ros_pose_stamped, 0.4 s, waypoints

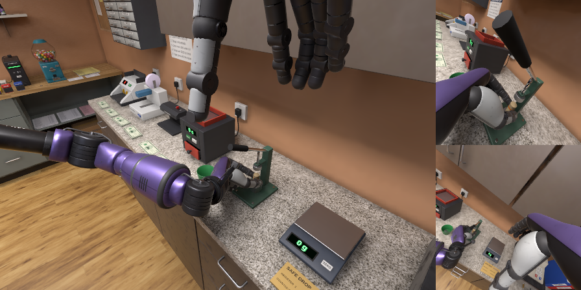R 659 -325 579, 0 0 -100, 100 0 0, 168, tips 26 -19 216, 37 182 218, 7 183 219, -22 184 213, -49 181 180. L 944 -114 76, 79 -31 -53, -34 -94 3, 8, tips 25 -55 217, 28 -100 219, 12 -79 109, -18 -75 98, -39 -73 89. Camera 407 -549 697, 52 65 -56, 76 -64 -3
right_pose: {position: {x: 0.6591, y: -0.3252, z: 0.5786}, orientation: {x: 0.707, y: 0.707, z: 0.000, w: 0.001}}
right_gripper: {position: 0.1680}
right_thumb: {thumb_x: 0.0261, thumb_y: -0.0185, thumb_z: 0.2162}
right_index: {index_x: 0.0369, index_y: 0.1824, index_z: 0.2183}
right_middle: {middle_x: 0.0069, middle_y: 0.1831, middle_z: 0.2193}
right_ring: {ring_x: -0.0219, ring_y: 0.1838, ring_z: 0.2128}
right_little: {little_x: -0.0491, little_y: 0.1807, little_z: 0.1800}
left_pose: {position: {x: 0.9435, y: -0.1135, z: 0.0764}, orientation: {x: 0.862, y: -0.142, z: 0.477, w: 0.099}}
left_gripper: {position: 0.0080}
left_thumb: {thumb_x: 0.0252, thumb_y: -0.0554, thumb_z: 0.2172}
left_index: {index_x: 0.0280, index_y: -0.1004, index_z: 0.2191}
left_middle: {middle_x: 0.0115, middle_y: -0.0789, middle_z: 0.1095}
left_ring: {ring_x: -0.0180, ring_y: -0.0747, ring_z: 0.0984}
left_little: {little_x: -0.0385, little_y: -0.0727, little_z: 0.0889}

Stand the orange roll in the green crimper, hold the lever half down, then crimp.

right_pose: {position: {x: 0.6591, y: -0.3252, z: 0.5785}, orientation: {x: 0.707, y: 0.707, z: 0.000, w: 0.001}}
left_pose: {position: {x: 0.9438, y: -0.1134, z: 0.0699}, orientation: {x: 0.862, y: -0.142, z: 0.477, w: 0.099}}
left_gripper: {position: 0.0000}
left_thumb: {thumb_x: 0.0280, thumb_y: -0.0702, thumb_z: 0.2137}
left_index: {index_x: 0.0303, index_y: -0.0854, index_z: 0.2139}
left_middle: {middle_x: 0.0114, middle_y: -0.0788, middle_z: 0.1092}
left_ring: {ring_x: -0.0184, ring_y: -0.0752, ring_z: 0.0981}
left_little: {little_x: -0.0376, little_y: -0.0727, little_z: 0.0888}
